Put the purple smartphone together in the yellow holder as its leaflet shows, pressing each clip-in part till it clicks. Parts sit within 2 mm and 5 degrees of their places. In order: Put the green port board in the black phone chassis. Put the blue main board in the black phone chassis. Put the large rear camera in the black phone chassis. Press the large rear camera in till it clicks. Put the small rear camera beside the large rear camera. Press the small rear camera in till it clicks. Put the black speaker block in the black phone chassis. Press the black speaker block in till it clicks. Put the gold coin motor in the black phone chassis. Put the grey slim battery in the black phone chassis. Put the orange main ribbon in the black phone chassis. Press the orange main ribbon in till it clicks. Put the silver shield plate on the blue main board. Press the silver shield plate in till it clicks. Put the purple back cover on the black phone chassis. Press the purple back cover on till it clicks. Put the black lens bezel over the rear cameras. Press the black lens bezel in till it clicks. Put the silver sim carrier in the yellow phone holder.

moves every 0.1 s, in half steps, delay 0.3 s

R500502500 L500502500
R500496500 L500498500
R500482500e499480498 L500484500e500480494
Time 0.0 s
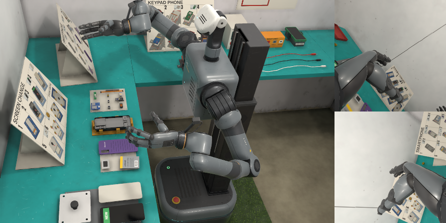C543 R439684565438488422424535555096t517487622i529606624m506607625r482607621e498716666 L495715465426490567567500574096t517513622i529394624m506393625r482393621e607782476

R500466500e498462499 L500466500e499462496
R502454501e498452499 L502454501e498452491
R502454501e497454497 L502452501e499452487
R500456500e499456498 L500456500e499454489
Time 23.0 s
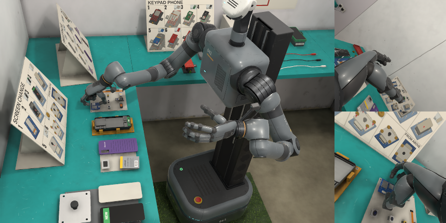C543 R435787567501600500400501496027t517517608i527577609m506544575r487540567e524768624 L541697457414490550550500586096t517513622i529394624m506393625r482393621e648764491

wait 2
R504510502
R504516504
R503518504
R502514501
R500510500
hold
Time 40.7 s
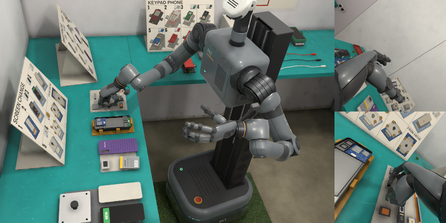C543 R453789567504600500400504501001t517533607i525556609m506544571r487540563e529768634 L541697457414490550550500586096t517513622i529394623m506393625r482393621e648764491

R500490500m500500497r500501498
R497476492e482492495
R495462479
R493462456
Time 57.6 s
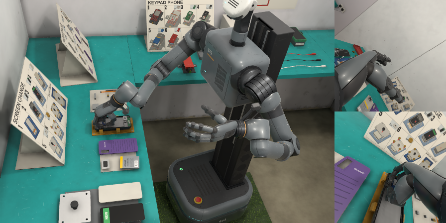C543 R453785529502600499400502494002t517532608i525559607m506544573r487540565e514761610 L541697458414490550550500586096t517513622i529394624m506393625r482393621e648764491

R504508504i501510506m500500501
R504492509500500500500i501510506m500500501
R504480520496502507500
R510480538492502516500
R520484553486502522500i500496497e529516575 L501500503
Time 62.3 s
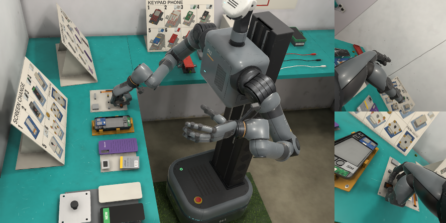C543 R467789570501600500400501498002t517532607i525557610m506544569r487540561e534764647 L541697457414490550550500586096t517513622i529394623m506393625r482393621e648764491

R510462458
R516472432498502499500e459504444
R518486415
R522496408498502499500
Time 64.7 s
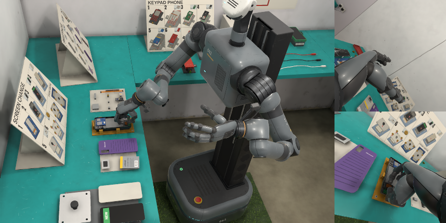C543 R476783534502600498400502502002t517531608i525557609m506544565r487542558e521767616 L541697457414490550550500586096t517513622i529394624m506393625r482393621e648764491

hold
hold
Rt501502499i500498499
Rt501500500i500499500
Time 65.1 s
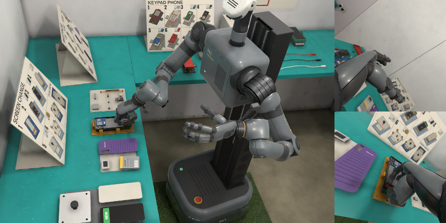C543 R476784534503600499400503502002t516532608i525556609m506544565r487542558e521767616 L541697457414490550550500586096t517513622i529394623m506393625r482393621e648764491

Rt500499500i500501500
Rt500498500i500502500
hold
Rt500498500i500502500
hold
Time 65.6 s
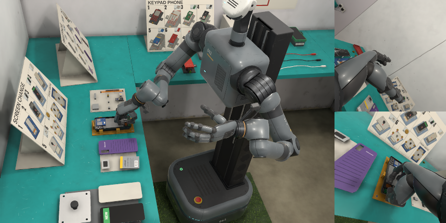C543 R476784534503600499400503502002t517531608i525557609m506544565r487542558e521767616 L541697457414490550550500586096t517513622i529394623m506393625r482393621e648764491

hold
Rt500502500i500502500m500500504r500499504
Rm500500506r500499505
Rr500499505
Rm500500505r500499504
Rr500499504
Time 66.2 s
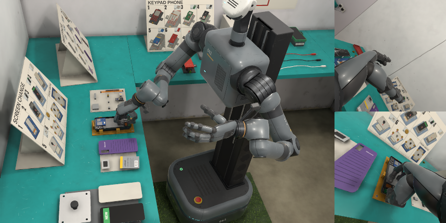C543 R476784534503600499400503502005t517529608i525559609m506544566r487542558e521767616 L541697457414490550550500586096t517513622i529394624m506393625r482393621e648764491

R502498501m500500503
R506494501t501501500
R513494502501500498500r500500501
R521500504m500500501
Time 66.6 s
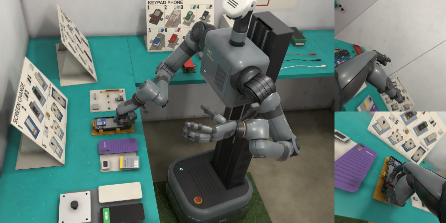C543 R476784534503600499400503502004t517531608i525561609m506544573r487540564e521767616 L541697457414490550550500586096t517513622i529394624m506393625r482393621e648764491

R519508503501500498500
R510516503
R502520501
R502524501
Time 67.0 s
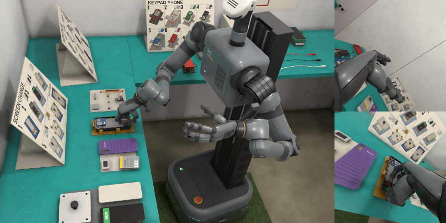C543 R478783534504600499400504502004t517532608i525561609m506544574r487540566e522767616 L541697457414490550550500586096t517513622i529394624m506393625r482393621e648764491

R502528501
R500532500t499499501
R499532502
hold
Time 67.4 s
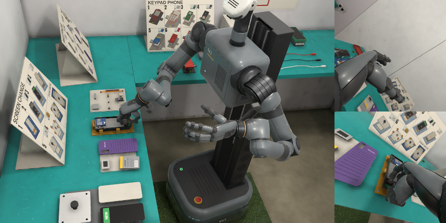C543 R480784534503600499400503502003t518533607i525561608m506544575r487540567e523768617 L541697458414490550550500586096t517513622i529394624m506393625r482393621e648764491

hold
Rt499499503i500500503
hold
Ri500500504
R502532501
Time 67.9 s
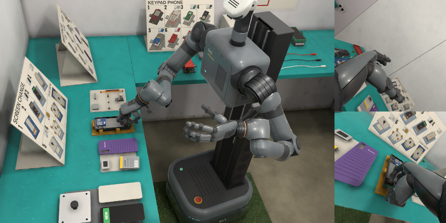C543 R479785534502600498400502502003t517532606i525560607m506544575r487540567e523768617 L541697458414490550550500586096t517513622i529394624m506393625r482393621e648764491

Rt499499504
hold
Ri500501503
R502526501
R502516501
R497502505503498499500t499497503
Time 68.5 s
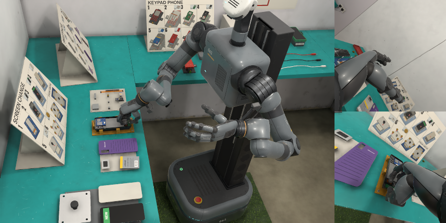C543 R479784534502600498400502503003t517533607i525561609m506544575r487540567e523768617 L542697458414490550550500586096t517513622i529394623m506393625r482393621e648764491

R493484514501498503500
R486474533496500512500e494492535
R476476553488500523500t500500499i500500498e503490569
R467484571485500530500t500501498
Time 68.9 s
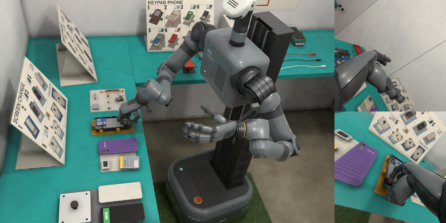C543 R479783535503600499400503502004t517532609i525561611m506544575r487540567e523768617 L541697457414490550550500586096t517513622i529394623m506393625r482393621e648764491

R461488577486498533500i500500498 L499502502
R459494580488498528500
R455496585490498520500e533468599
R451500587495498509500e526460587
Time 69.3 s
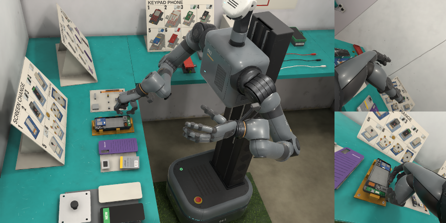C543 R473778547485598491401485502004t517531609i525561610m506544575r487540567e525767631 L541697457414490550550500586096t517513622i529394624m506393625r482393621e648764491

R446506589503498495500e513460567
R446510585509498482500e497460546
R451512576514500473500e481462529
R457514568515500470500 L501504498
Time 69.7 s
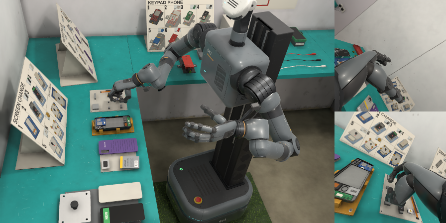C543 R462777565475596486403475502004t517532608i525561609m506544575r487540567e532760652 L541697458414490550550500586096t517513622i529394623m506393625r482393621e648764490

R461514559513500471500
R469518549510500476500
R478526536509500482500
R486530520507500490500
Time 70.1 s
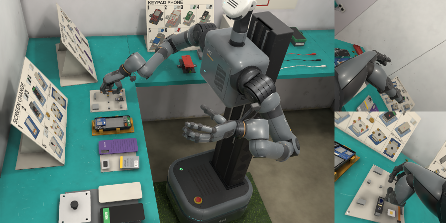C543 R453780582494600494400494499004t517532608i525561609m506544575r487540567e530753659 L541697457414490550550500586096t517513622i529394623m506393625r482393621e648764490

R494526508
R499518502
R502508501500500500500
hold
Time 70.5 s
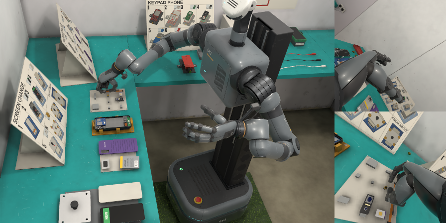C543 R449785589506600500400506499004t517532608i525561609m506544575r487540567e527750659 L541697457414490550550500586096t517513622i529394624m506393625r482393621e648764491

R500502500
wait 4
R500510500
R498516499
R500518500
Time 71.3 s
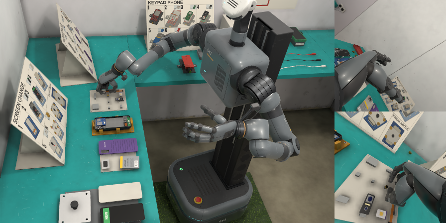C543 R449786589506600500400506499004t517532608i525561609m506544575r487540567e527750659 L541697457414490550550500586096t517513622i529394623m506393625r482393621e648764491

R500514500
hold
hold
hold
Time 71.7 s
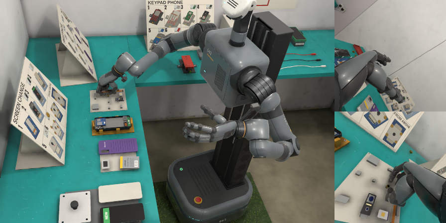C543 R449789589506600500400506499004t517532608i525561609m506544575r487540567e527751659 L541697457414490550550500586096t517513622i529394624m506393625r482393621e648764491

Rt500505500i499495500
hold
Ri499495500
Rt500503500i499495500
Rt501500500i500497500
Rt501501498i500498498m500500499r500500499
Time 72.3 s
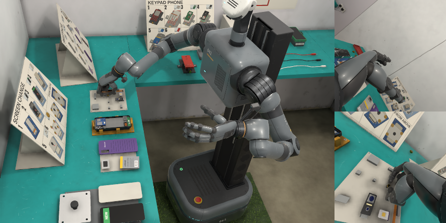C543 R449789589506600500400506499000t517535608i525558609m506544575r487540567e528751659 L541697457414490550550500586096t517513622i529394624m506393625r482393621e648764491

Rt501502497i500498497m500500497r500500497
Rt501505497i500497498
Rm500500497r500500497
Rt501503499m500500497r500500497
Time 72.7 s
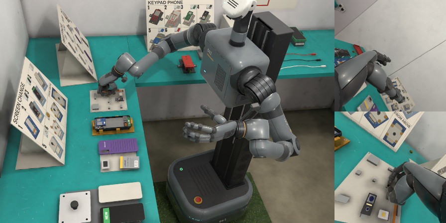C543 R449789589506600500400506499000t517535608i525555609m506544575r487540566e528751659 L541697457414490550550500586096t517513622i529394623m506393625r482393621e648764491

Rt500501500m500500497r500500497
Rt500499501i500500501m500500504r500500504
Rt500502501i500498501
R500498500t500503501
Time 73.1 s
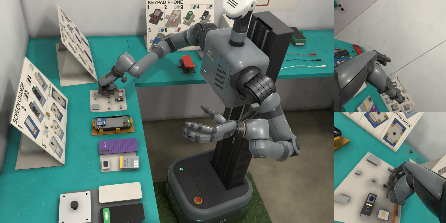C543 R449789589506600500400506499000t518539606i524552608m506544571r487540563e528751659 L541697457414490550550500586096t517513622i529394624m506393625r482393621e648764491

R500488500
R501486498t500501499i500498499
R501492498t500502499i500497499m500500497r500500498
Ri500497498r500500497
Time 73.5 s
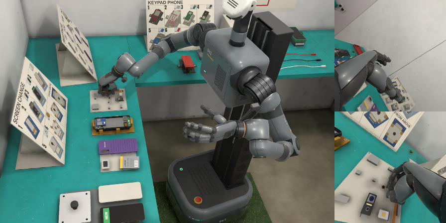C543 R449789589506600500400506499000t518539607i524552609m506544575r487540566e528751659 L541697457414490550550500586096t517513622i529394623m506393625r482393621e648764491

Rm500500497
R500502500m500500497r500500497
R501496498t500500499i500500499m500500499r500500499
R504488496t500496500i500505500m500500501r500500501
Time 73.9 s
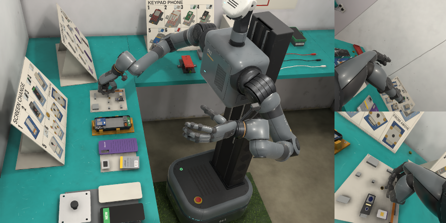C543 R449787588506600500400506499000t517540607i524551609m506544573r487540565e527751659 L541697457414490550550500586096t517513622i529394623m506393625r482393621e648764491

R507496490t500493500i501509500m500500504r500500504
R512510486t500493501i501509501m500500504
R509518487t500495500
R503516495
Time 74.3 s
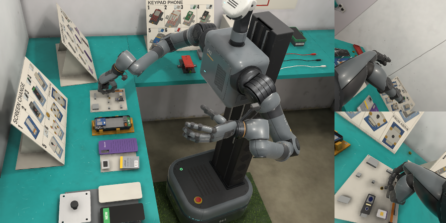C543 R449785588506600500400506499000t517539607i524552608m506544571r487540563e527751659 L541697457414490550550500586096t517513622i529394624m506393625r482393621e648764491

R500510500i500501500
hold
hold
hold
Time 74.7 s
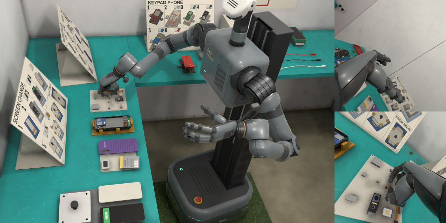C543 R451787586506600500400506499003t517532607i525561609m506544575r487540567e527752658 L541697457414490550550500586096t517513622i529394623m506393625r482393621e648764491

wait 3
R500512500500498500500
R500520500
R500520500
R500516500
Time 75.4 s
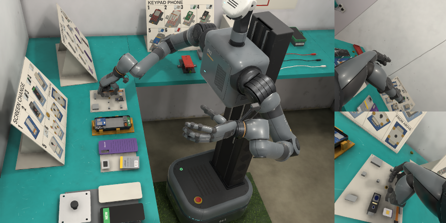C543 R451788586506600500400506499004t517532607i525561609m506544575r487540567e527752658 L541697457414490550550500586096t517513622i529394624m506393625r482393621e648764491

R500510500
hold
hold
hold
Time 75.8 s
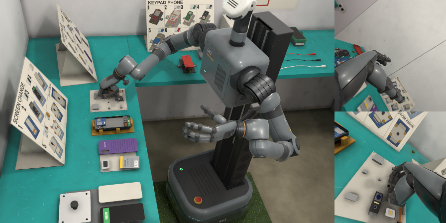C543 R451791586506600500400506498004t517532607i525561609m506544575r487540567e528753658 L541697457414490550550500586096t517513622i529394624m506393625r482393621e648764491

hold
R501504498
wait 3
Rt500505500i499495500
hold
hold
Rt500503500i499495500
Rt500498500i500499500
Rt501500499i500498499m500500499r500500499
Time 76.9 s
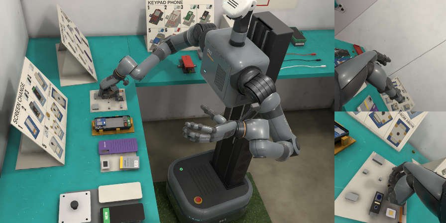C543 R451791586506600500400506498000t517535607i525558609m506544575r487540567e528753658 L541697457414490550550500586096t517513622i529394623m506393625r482393621e648764491

Rt501502498i500498498m500500497r500500497
Rt501503499i500497499
R500504500m500500497r500500497
Rm500500497r500500497
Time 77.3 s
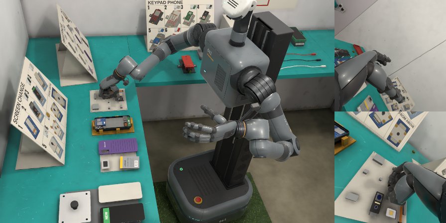C543 R451791586506600500400506498000t517535607i525555609m506544575r487540567e528753658 L541697457414490550550500586096t517513622i529394624m506393625r482393621e648764491

Rm500500497r500500497
Rm500500497
hold
R500500500m500500498r500501499
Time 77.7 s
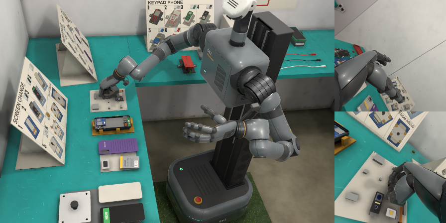C543 R451791586506600500400506498000t517535607i525555609m506544571r487540563e528753658 L541697457414490550550500586096t517513622i529394624m506393625r482393621e648764491

R500492500
R503474495
R507454486
R516450468
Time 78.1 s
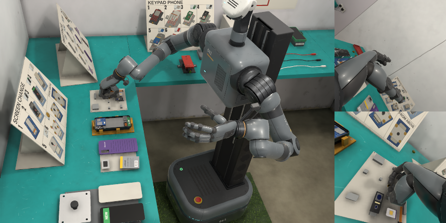C543 R451791586506600500400506498000t517535608i525555609m506544568r487541560e528753658 L541697457414490550550500586096t517513622i529394623m506393625r482393621e648764491

R531462439
R542478421e467510454
R548486410e465514444
R549496408e468518435
